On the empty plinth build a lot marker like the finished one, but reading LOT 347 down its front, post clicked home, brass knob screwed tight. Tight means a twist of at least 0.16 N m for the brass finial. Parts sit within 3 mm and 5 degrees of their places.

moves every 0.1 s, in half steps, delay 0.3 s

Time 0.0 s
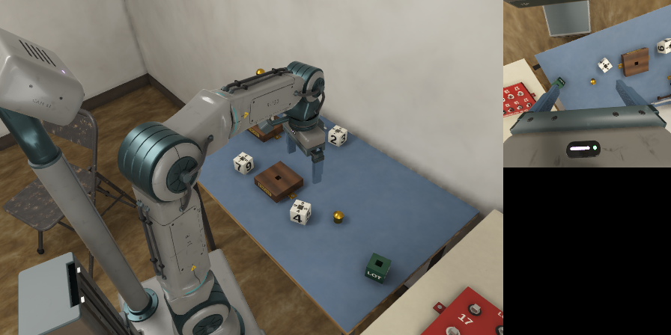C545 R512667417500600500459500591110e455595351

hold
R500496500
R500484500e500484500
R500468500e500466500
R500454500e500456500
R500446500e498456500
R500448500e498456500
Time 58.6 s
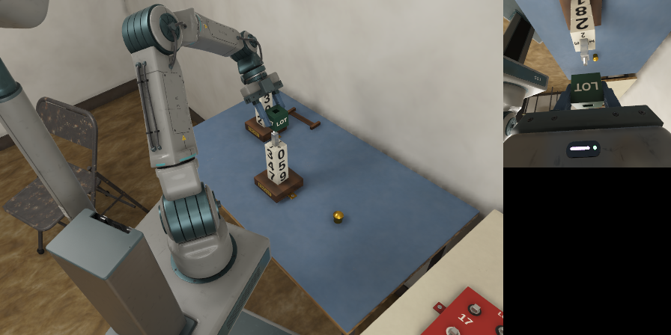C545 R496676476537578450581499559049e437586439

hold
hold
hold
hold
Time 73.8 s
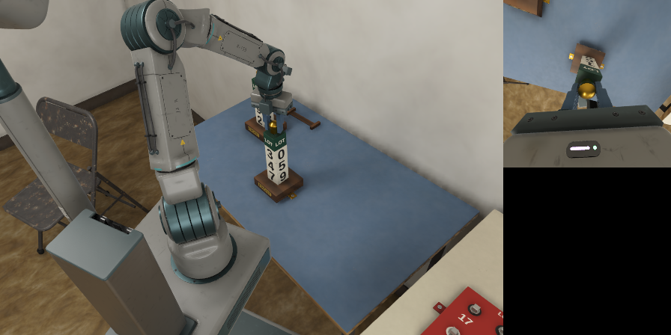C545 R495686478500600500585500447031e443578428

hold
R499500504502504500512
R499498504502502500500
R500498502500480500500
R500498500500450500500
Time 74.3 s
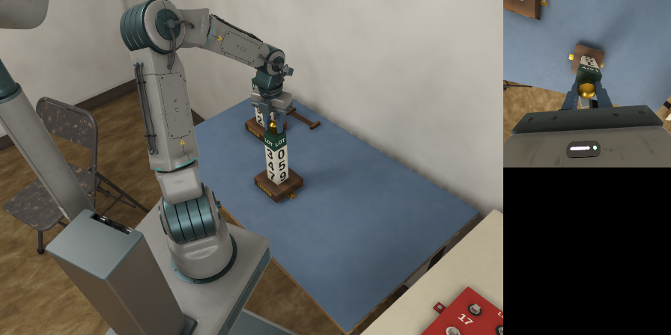C545 R495686478500600500584500446031e442578428

R500500500500422502500
R500500498500402502500
R500500500502394500500
R500500500502392500500
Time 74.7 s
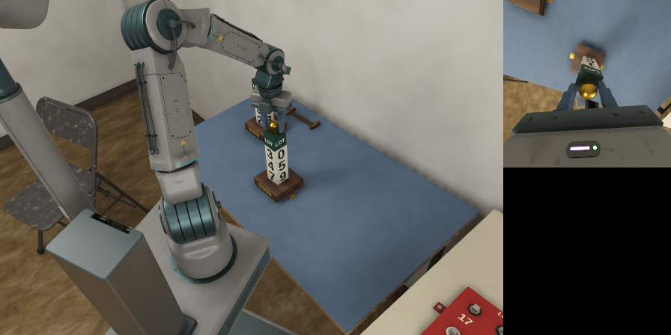C545 R495686478500600501594501466043e445577426

R500500500502392500500
R500500500500392500500
R500500500500392500500
R500500500500392500500
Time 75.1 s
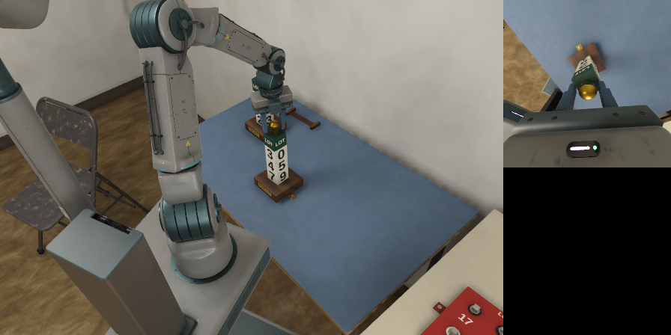C545 R495686478499600501595501531043e449576424

R500500500502394500500
R500500500502394500500
R500500500500392500500
R500500500500392500500
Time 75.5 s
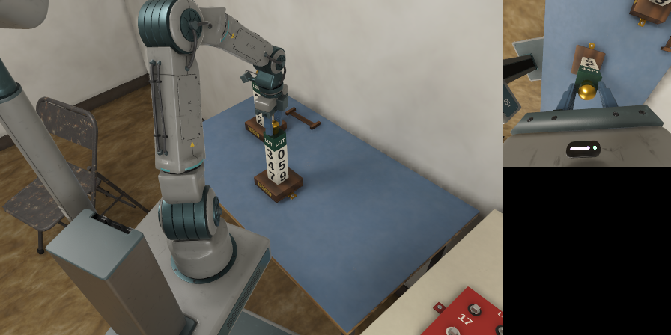C545 R495686478499600500545500589043e454575421

R500500500500392500500
R500500498502392500500
R500500500502392500500
R500500500500392500500
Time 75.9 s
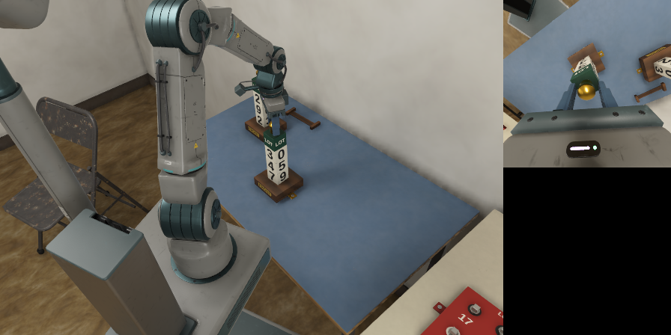C545 R495686478499600500460499592043e458575419

R500498500500392498500
R500500500502392500500
R500500498502392500500
R500500500500394500500
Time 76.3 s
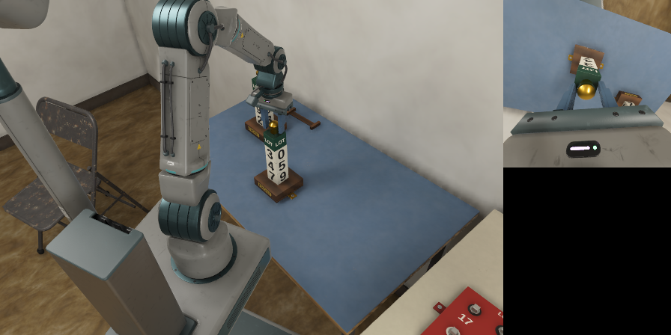C545 R495686478499600500407499536043e462574417

R500500500500394498500
R500500500500392500500
R500500500500392500500e507500496
R500500500502398500478
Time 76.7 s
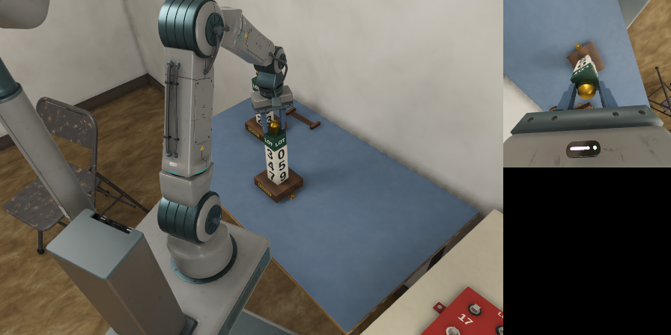C545 R495686478499600500405499469043e464574416

R500500500502424500500
R500500498500458500500
R502500500500504500500
R500502500500546500500
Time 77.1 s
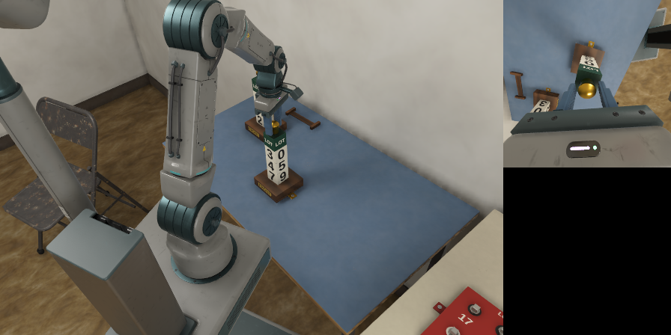C545 R495686478499600500453500412041e466574415

R500502500500578500500
R500502498498598500500
R500502498498608500500
R500502498498608500500
